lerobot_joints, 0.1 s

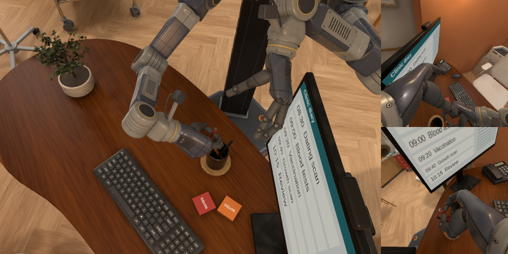R joints 28 66 -43 57 98 -102 -3, 513 -106 988, -67 43 -61, 63 77 -15, 0, tips 18 35 106, 20 55 108, 6 45 63, -10 43 56, -22 41 51. L joints 7 100 -60 85 -132 99 -61, 566 -53 1189, 38 -57 -73, -79 -61 7, 96, tips 15 12 123, 21 -106 124, 4 -106 125, -13 -107 122, -28 -104 102. Torso joints 527. Camera 923 -120 1696, -51 -7 -86, -18 98 3
{"right_j1.pos": 27.8, "right_j2.pos": 65.5, "right_j3.pos": -43.0, "right_j4.pos": 56.6, "right_j5.pos": 97.9, "right_j6.pos": -102.2, "right_j7.pos": -2.9, "right_grip.pos": 0, "right_thumb_x.pos": 17.7, "right_thumb_y.pos": 35.5, "right_thumb_z.pos": 106.4, "right_index_x.pos": 20.1, "right_index_y.pos": 55.1, "right_index_z.pos": 108.2, "right_middle_x.pos": 6.3, "right_middle_y.pos": 45.5, "right_middle_z.pos": 62.9, "right_ring_x.pos": -10.0, "right_ring_y.pos": 42.7, "right_ring_z.pos": 55.9, "right_little_x.pos": -22.0, "right_little_y.pos": 41.4, "right_little_z.pos": 51.1, "left_j1.pos": 7.4, "left_j2.pos": 100.3, "left_j3.pos": -60.3, "left_j4.pos": 84.9, "left_j5.pos": -131.5, "left_j6.pos": 98.8, "left_j7.pos": -61.2, "left_grip.pos": 100, "left_thumb_x.pos": 15.0, "left_thumb_y.pos": 12.0, "left_thumb_z.pos": 123.1, "left_index_x.pos": 21.1, "left_index_y.pos": -105.7, "left_index_z.pos": 124.2, "left_middle_x.pos": 3.9, "left_middle_y.pos": -106.2, "left_middle_z.pos": 125.3, "left_ring_x.pos": -12.6, "left_ring_y.pos": -106.9, "left_ring_z.pos": 121.6, "left_little_x.pos": -28.1, "left_little_y.pos": -104.4, "left_little_z.pos": 102.2, "t1.pos": 526.5}

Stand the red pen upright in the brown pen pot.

{"right_j1.pos": 24.2, "right_j2.pos": 64.2, "right_j3.pos": -41.0, "right_j4.pos": 49.5, "right_j5.pos": 101.0, "right_j6.pos": -101.4, "right_j7.pos": 0.1, "right_grip.pos": 0, "right_thumb_x.pos": 17.7, "right_thumb_y.pos": 39.5, "right_thumb_z.pos": 104.4, "right_index_x.pos": 19.1, "right_index_y.pos": 51.1, "right_index_z.pos": 105.2, "right_middle_x.pos": 6.3, "right_middle_y.pos": 45.5, "right_middle_z.pos": 62.8, "right_ring_x.pos": -10.1, "right_ring_y.pos": 42.7, "right_ring_z.pos": 55.7, "right_little_x.pos": -21.2, "right_little_y.pos": 41.3, "right_little_z.pos": 51.9, "left_j1.pos": 7.4, "left_j2.pos": 100.3, "left_j3.pos": -60.2, "left_j4.pos": 84.9, "left_j5.pos": -131.5, "left_j6.pos": 98.8, "left_j7.pos": -61.2, "left_grip.pos": 100, "left_thumb_x.pos": 15.0, "left_thumb_y.pos": 12.0, "left_thumb_z.pos": 123.1, "left_index_x.pos": 21.1, "left_index_y.pos": -105.7, "left_index_z.pos": 124.2, "left_middle_x.pos": 3.9, "left_middle_y.pos": -106.2, "left_middle_z.pos": 125.3, "left_ring_x.pos": -12.6, "left_ring_y.pos": -106.9, "left_ring_z.pos": 121.6, "left_little_x.pos": -28.1, "left_little_y.pos": -104.4, "left_little_z.pos": 102.2, "t1.pos": 526.5}
